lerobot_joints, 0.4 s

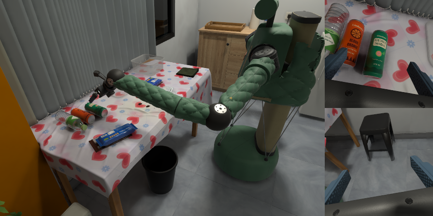R joints -41 11 103 116 -73 98 -53, -5 -777 790, 86 6 -50, 7 -100 0, 110. L joints 66 67 -53 83 -98 56 -5, 935 619 891, 70 -21 -68, -28 -96 0, 110. Torso joints 463. Base. Camera 324 1451 1430, 24 -80 -54, -96 -27 -3
{"right_j1.pos": -40.9, "right_j2.pos": 10.9, "right_j3.pos": 103.3, "right_j4.pos": 115.8, "right_j5.pos": -73.2, "right_j6.pos": 97.9, "right_j7.pos": -53.0, "right_grip.pos": 100, "left_j1.pos": 65.6, "left_j2.pos": 66.5, "left_j3.pos": -53.1, "left_j4.pos": 82.9, "left_j5.pos": -97.6, "left_j6.pos": 55.6, "left_j7.pos": -5.4, "left_grip.pos": 100, "t1.pos": 463.1, "forward.pos": 0.0, "left.pos": 0.0, "turn_left.pos": 0.0}

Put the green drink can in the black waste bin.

{"right_j1.pos": -40.9, "right_j2.pos": 10.9, "right_j3.pos": 103.3, "right_j4.pos": 115.8, "right_j5.pos": -73.2, "right_j6.pos": 97.9, "right_j7.pos": -53.0, "right_grip.pos": 100, "left_j1.pos": 61.9, "left_j2.pos": 64.9, "left_j3.pos": -53.8, "left_j4.pos": 81.1, "left_j5.pos": -98.0, "left_j6.pos": 51.2, "left_j7.pos": -7.0, "left_grip.pos": 67, "t1.pos": 463.0, "forward.pos": -0.1, "left.pos": -0.1, "turn_left.pos": 0.0}
